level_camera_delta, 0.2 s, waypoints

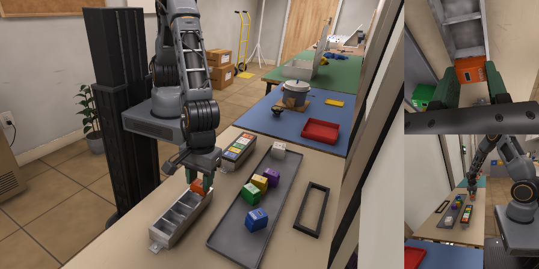R 4 413 489, 1 100 -1, -84 1 53, 39. Base. Camera 481, 1 49 87, 100 -2 0

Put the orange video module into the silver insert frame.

R500505500500500500494 B500500500
